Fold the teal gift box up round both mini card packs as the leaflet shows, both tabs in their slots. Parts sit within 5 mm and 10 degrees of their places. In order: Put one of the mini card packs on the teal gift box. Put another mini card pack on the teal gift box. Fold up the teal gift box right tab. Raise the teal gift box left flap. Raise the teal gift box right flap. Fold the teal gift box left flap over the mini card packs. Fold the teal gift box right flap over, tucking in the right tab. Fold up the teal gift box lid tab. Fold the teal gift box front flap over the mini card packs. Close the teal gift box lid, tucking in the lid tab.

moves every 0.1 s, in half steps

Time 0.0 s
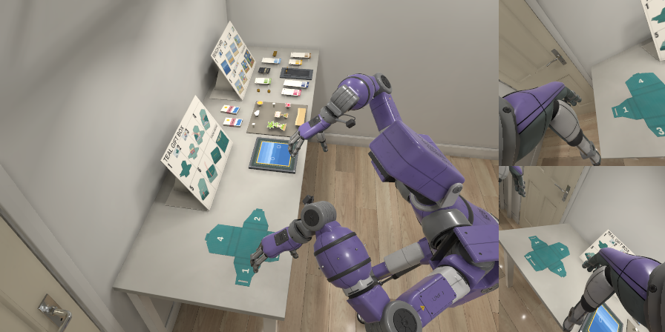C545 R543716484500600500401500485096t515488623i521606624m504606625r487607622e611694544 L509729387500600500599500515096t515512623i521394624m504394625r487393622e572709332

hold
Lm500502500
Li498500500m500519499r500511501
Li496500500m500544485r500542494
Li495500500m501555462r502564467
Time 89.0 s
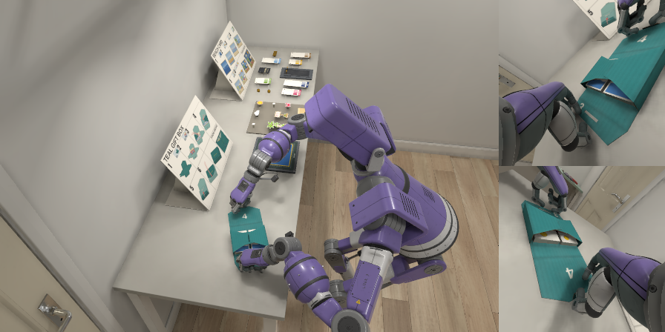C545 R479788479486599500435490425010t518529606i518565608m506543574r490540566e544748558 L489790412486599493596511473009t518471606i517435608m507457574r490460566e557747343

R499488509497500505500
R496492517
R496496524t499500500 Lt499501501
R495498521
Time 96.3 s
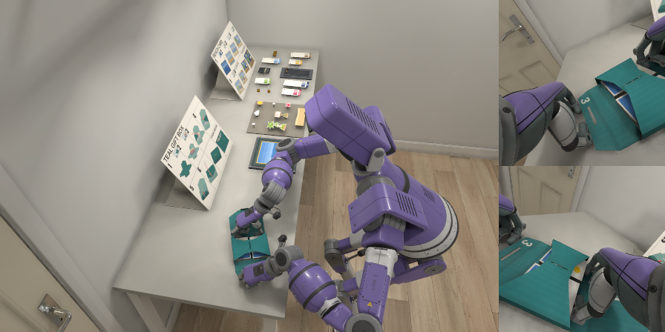C545 R487790445502598481401500489027t516517607i517576608m506543574r490540566e531758529 L492791403498599513599500512010t518471606i517435608m507457574r490460566e564743338

R500500493493500500500 Lt499500500
R501500496494500498500
R501500498496500499500
hold
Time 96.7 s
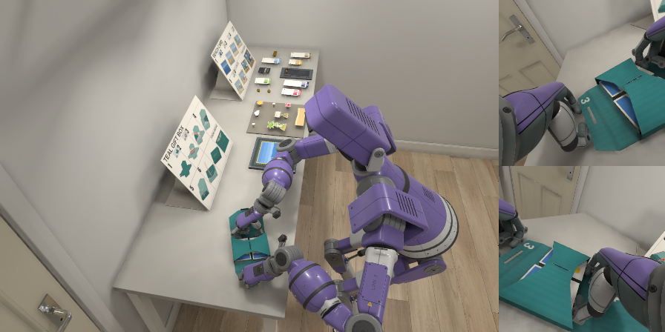C545 R487790444502597478401500489027t516517607i517576608m506543574r490540566e531759529 L492791403498599513599500512009t517471606i517435608m507457574r490460566e564743338

hold
R500498503509500501500t500506500i500494500e489484495 L500500500504498501500
R500496507518500503500t501511500i501489500 L500500497508498503500
R500494507516498501500t500503499i500497499 L500500497509498504500t501500500
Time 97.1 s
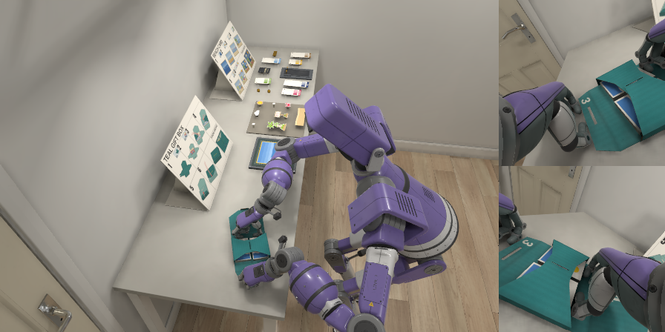C545 R487790445501599485401499489017t517524607i517569608m506543574r490540566e530756528 L492791402497599517599501513009t517471606i517435608m507457574r490460566e565742338

R499498509510494500500t501509497i502492496m500500497r500500498 L501500498509496504500
R496500509504484501500t500498500i500496500m500501500r501500500 L500500500509496504500
R493500510502474501500t500502501i500496501m500500501r500500501 L500500500507498505500
R495500507500470500500r500500501 L500500500505498503500
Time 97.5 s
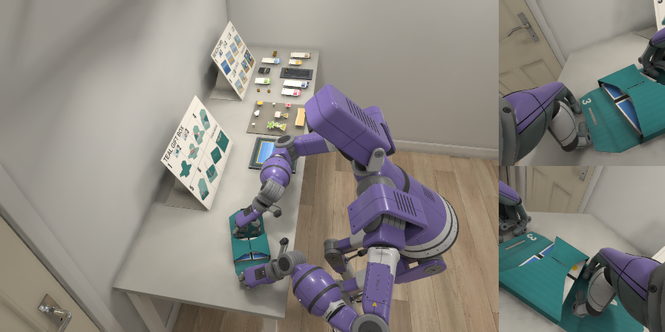C545 R486789447503599489403500475013t517526606i518565607m506544574r490540566e529755530 L492791403493597522599503516009t518471606i517435608m507457574r490460566e567740337

R497504505498474499500t500503500 L501502498505498503500
R498508503498486499500t501503499i501496499m500500499
R499512502t501510496i502489495m500500497r500500497 L498500499503500502500
R500514500t500502499i500498499m500500499r500500499 L499500502503500500500
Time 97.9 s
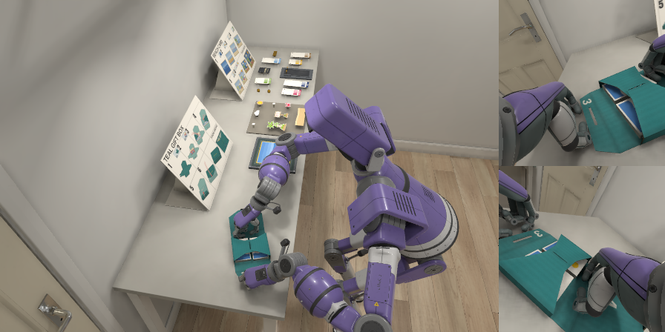C545 R486791448504599488406500467003t518532604i519558605m506543573r490540565e530754533 L492791402492597525599504516009t518471606i517435608m507457574r490460566e569739336

R500516500t500499502i499504502m500500501r500500501 Lt499501500
Rt500495503 L499500504
Rt500495504i499506503r500500501 L498500506
Rt500494504i499506503 L498498506
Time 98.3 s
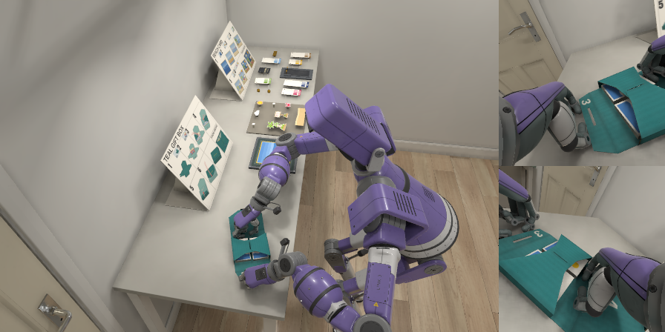C545 R485791448504599488406499467006t517532604i518562606m506543574r490540566e530755533 L492790403492597525599504517010t516471606i517435608m507457574r490460566e568740336

R502516501i499506503 L498494506t501500501
Rt501494505i499506503 L498492506
Rt501493504 L498490506t503500501
R502516501501500498500t501493505i499506503 L497488508
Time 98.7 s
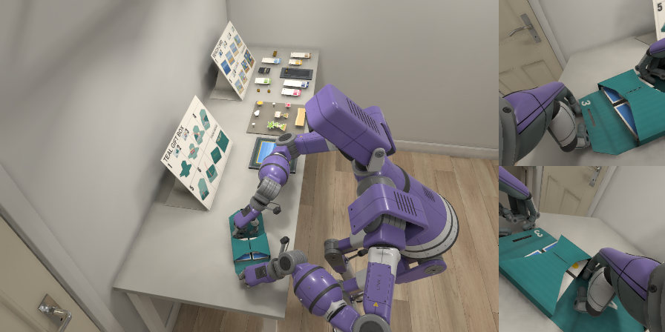C545 R485791448503599488406499467007t517531605i518564607m506543574r490540566e530754533 L492789404492597525599504517010t515471606i517435608m507457574r490460566e568740336

Rt501492505 L498488510t504500500e490498503
Rt500495503i499503502 L498488513497500500500
Rt500499501i500498500r500500499 L498490513494500501500t505500500
Rt501503499i501494498m500500497r500500497 L497494515493500500500t505500501
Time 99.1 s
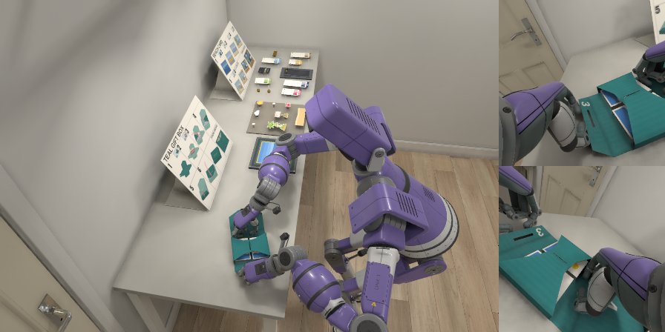C545 R485791448504599488406499466009t517531605i518565607m506543574r490540566e530754533 L492786405492597522598504517009t516470605i517435608m507457574r490460566e566740337

Rt501506498i501491497 L497494518491500499500
Rm500500497r500500497 L496498519490500498500t505501502
Rt501503501i500498500m500500497r500500497 L496502519491498496500
Rt500500502i499502502m500500497 L497504518492498497500t505501502
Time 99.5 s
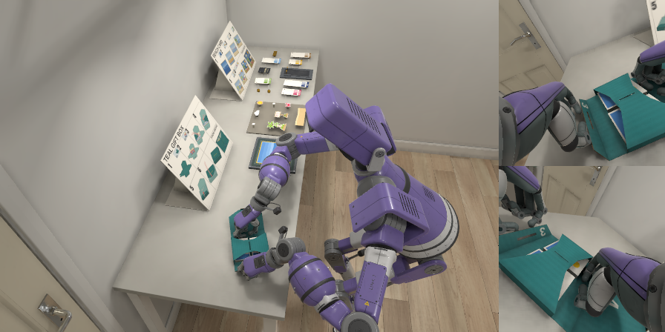C545 R486791448504599488406499466000t518535603i519558604m507543570r490540562e531755533 L492784408493598516598504517009t518470605i517435608m507457574r490460566e561744340

Rt500497503i499504503m500500497r500500497 L497508518494500498500
Rm500500497 L497510515496500499500
Rt500496503i499505503m500501498r500501499 L496512512t501502503
Rt500495503m500501500
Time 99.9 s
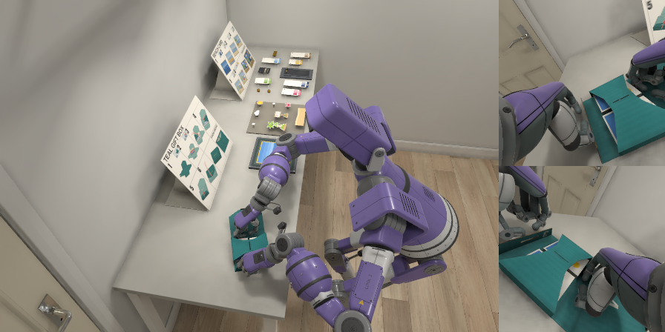C545 R486791448504599488406499466001t518535603i519559605m507544566r490541559e531755533 L491784411494599514599504516009t522470606i517435608m507457574r490460566e558747343

Ri499505503m500500502r500501502 Lt498502503
Rm500500503 Lt497502503
Ri499505503m500500503r500500503 Lt497501502
Rt500496503m500500503 L499502502t497501501
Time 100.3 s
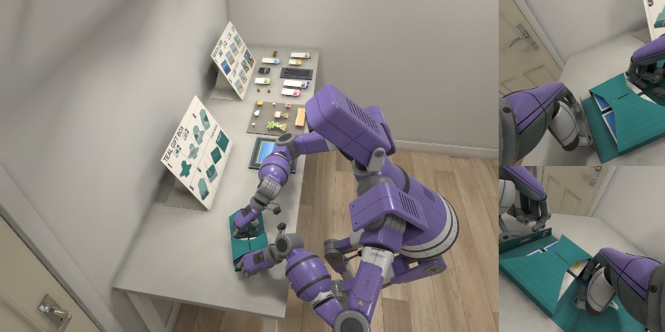C545 R485791448504599488406499466003t518534603i519560605m507544570r490541562e531755533 L491785410494599514599504517010t518472608i517435608m507457574r490460566e558748343

Rr500499502 Lt498500500
Rm500500502 Lt499500499
Rr500499501
Rr500500501 Lt500500499
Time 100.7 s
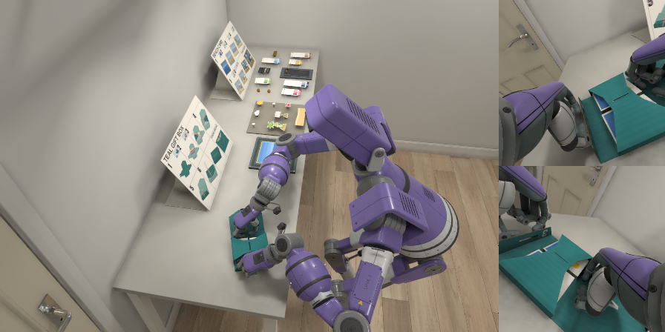C545 R485791448504599488406499466003t518534603i519560605m507544572r490540563e531755533 L491785410494599514599504517010t516472608i517435608m507457574r490460566e558748343

Lt501500499
Rm500500501 Lt501499499
Lt501499499
hold
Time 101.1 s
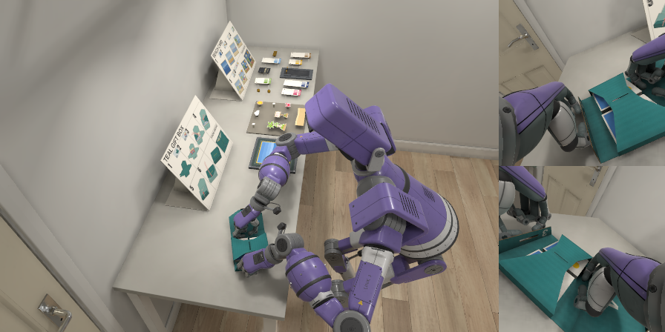C545 R485791448504599488406499466003t518534603i519560605m507544573r490540564e531755533 L491785410494599514599504517010t517471606i517435608m507457574r490460566e558748343

hold
Lt501500499
L496504499506500499500
R502516501 L494510498515502496500t502500500
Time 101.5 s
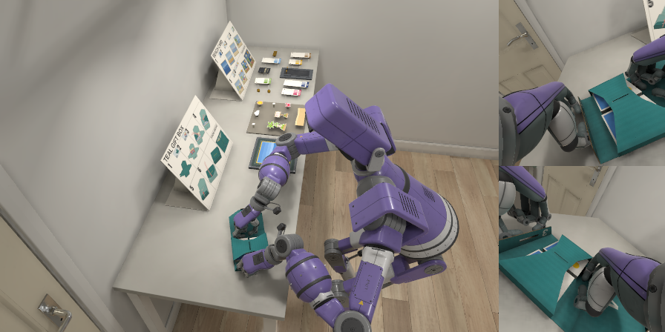C545 R485791448504599488406499466003t518534603i519560605m507544573r490540564e531755533 L491786411494599515599504517010t517471606i517435608m507457574r490460566e558747343

L492514497521504498500
R502518501 L492514494524504500500
L492516494523504502500
L492518494523504502500
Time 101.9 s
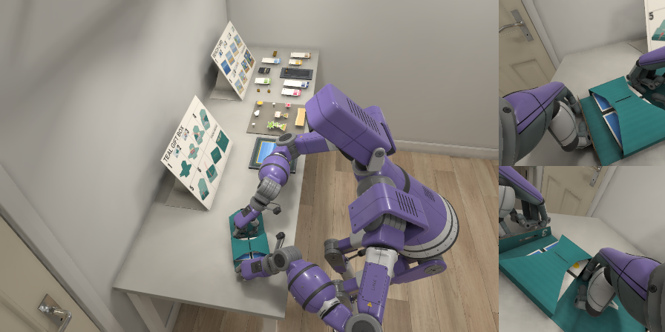C545 R485791448503599488406499466003t518534603i519560605m507544573r490540564e531755533 L490788410495595531599500514010t518471606i517435608m507457574r490460566e564744339

L493516495516502501500
L496510499504500501500
L497506505491500499500
L496504512476500496500t500500501
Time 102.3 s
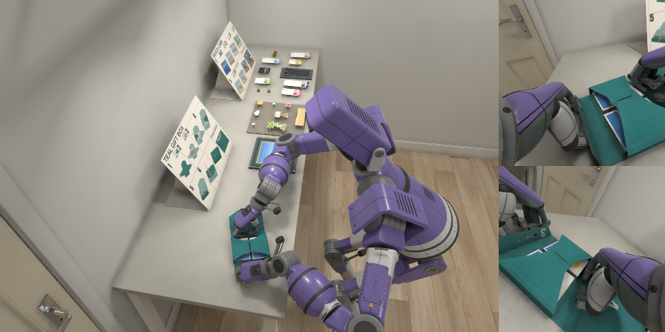C545 R485791448503599488406499466003t518534603i519560605m507544573r490540564e531755533 L489791410496594533599500513009t518471606i517435608m507457574r490460566e565744338

L498500513475500497500
L498498510484500499500
L499494509
L499490509t503500501
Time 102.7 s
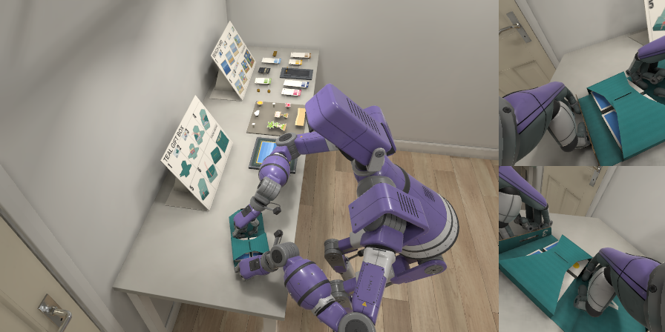C545 R485791448503599488406499466003t517534603i519560605m507544573r490540564e531755533 L489790411497597524599500513009t516470606i517435608m507457574r490460566e561747342

L499488509
L499488512
L498488513t503501501
L498490513
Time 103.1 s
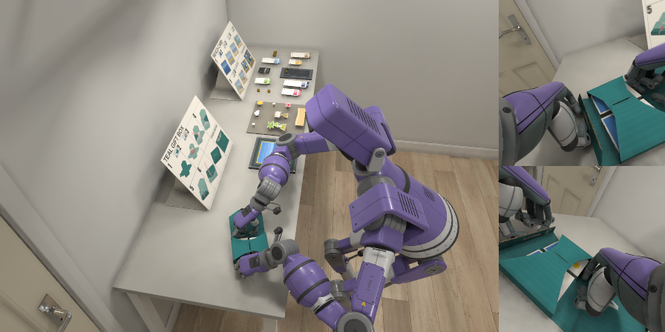C545 R485791448503599488406499466003t517534603i519560605m507544573r490540564e531755533 L489787411496597524599500513009t516470606i517435608m507457574r490460566e560747342

L498492513t503501501
L498496510t503501501
L499498509t503501501
Lt503501501
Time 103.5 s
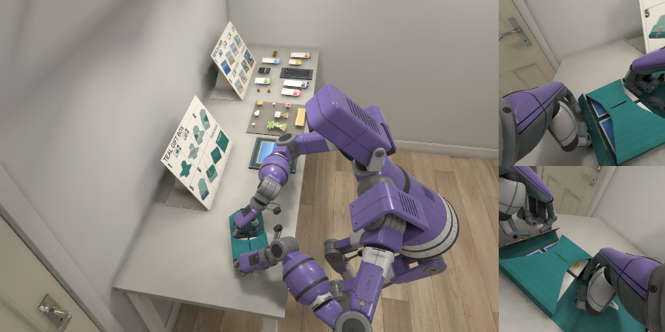C545 R485791448503599488406499466003t517534603i519560605m507544573r490540564e531755533 L488785413496597524599500513009t517471606i518435608m507457574r490460566e558748343

hold
Lt503501501
hold
hold
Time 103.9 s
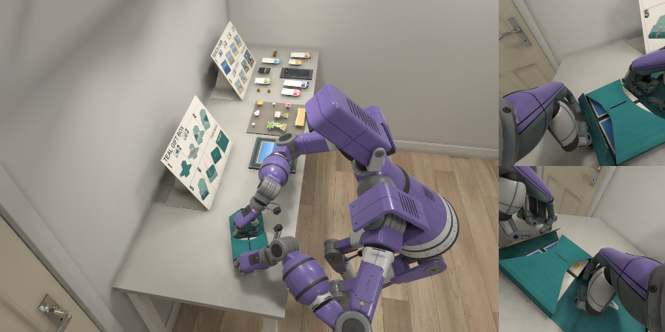C545 R485791448503599488406499466003t517534603i519560605m507544573r490540564e531755533 L489785413497597524599500513009t518470606i517435608m507457574r490460566e558748343

hold
hold
L498502503498512510500t501508502i499495500
L498500503495524521500t501515503i499489500
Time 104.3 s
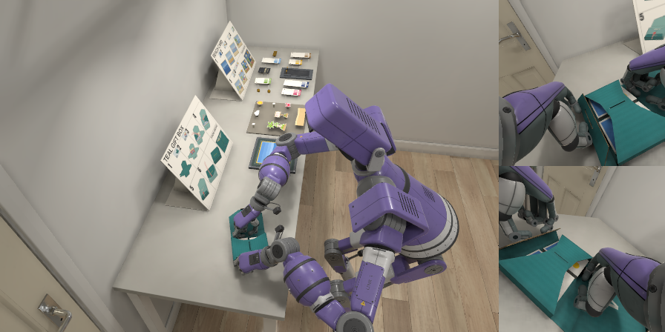C545 R485791448503599488406499466003t517534603i519560605m507544573r490540564e531755533 L488785413493597523600506507013t518473606i517433608m507457574r490460566e559747342

L498500503494528525500t500516503i499488500
L498502503494526525500t498514501i499492499
L496502502495526528500t499508499i499495500
L493500500494524530500t499499498
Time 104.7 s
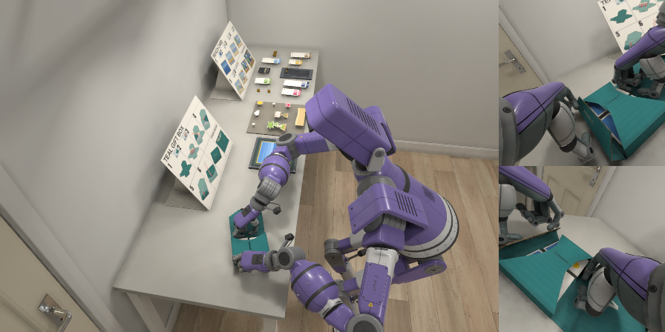C545 R485791448503599488406499466003t518534603i519560605m507544573r490540564e531755533 L487785413478595522596525488033t517488608i516423607m507457574r490460566e565744339

L490502503493518527500t499495498
L490504508491510523500e504506501
L489504512490504518500t499497499
L489502516490500515500
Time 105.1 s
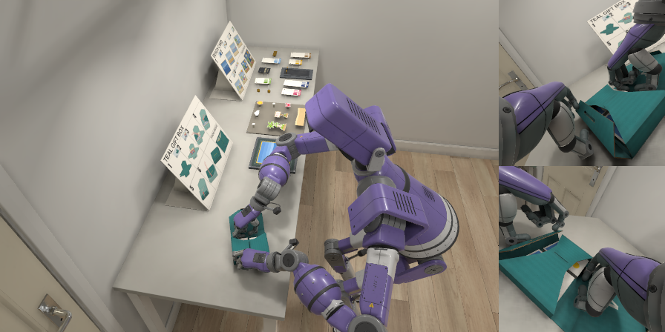C545 R485791448503599488406499466003t518534603i519560605m507544573r490540564e531755533 L485785415465592518590539479028t516483606i516422607m507457574r490460566e567744338

L489502516488494511500i500500501
L490502518487492508500
L490502518489498505500
L492502514494506501500
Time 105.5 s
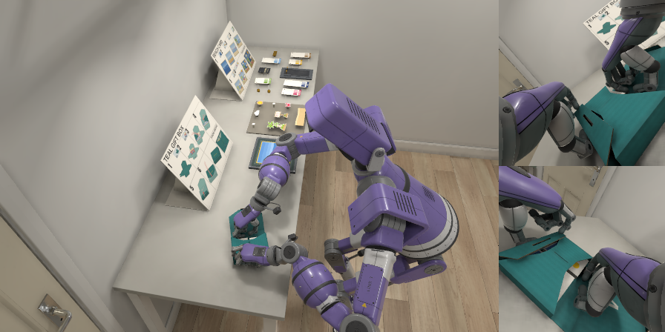C545 R485791448503599488406499466003t518534603i519560605m507544573r490540564e531755533 L483785418459591510588542478027t515482606i516423608m507457574r490460566e563751342

L493504510498512496500t501500500
L493504507499514494500i500501500
L495504504499508492500
L498504503498502489500t502500500
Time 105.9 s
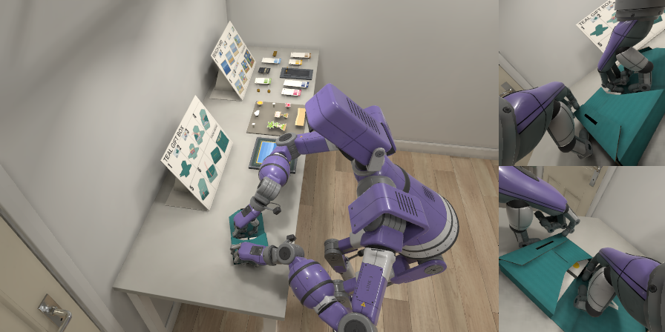C545 R485791448503599488406499466003t518534603i519560605m507544573r490540564e531755533 L482785419464593511588538471027t515483606i516423608m507457574r490460566e562750342

L499504502496498485500i500501500
L500506503495496482500
L500508503496496485500
L499506502497498490500
